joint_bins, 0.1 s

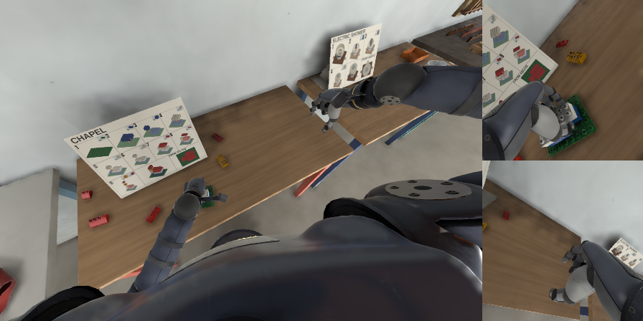R joints 33 107 -42 136 67 -46 50, 397 -372 317, 0 0 -100, 100 0 0, 39, tips 15 10 125, 15 84 126, 6 43 74, -10 41 66, -21 39 60. L joints -9 14 -38 119 -15 -73 34, 368 66 48, 0 0 -100, -99 12 0, 23, tips 16 -21 124, 15 -74 126, 7 -44 68, -10 -41 59, -22 -41 53. Torso joints 811. Base. Head -17 60. Camera 114 -20 706, 48 -15 -87, -29 -96 0

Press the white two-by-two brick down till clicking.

128 128 128 128 128 128 128 103 128 128 128 128 128 128 128 128 128 128 128 128 128 128 128 129 128 128 133 129 123 126 62 128 128 128 128 128 128 128 128 129 128 128 128 128 128 128 128 128 128 128 128 128
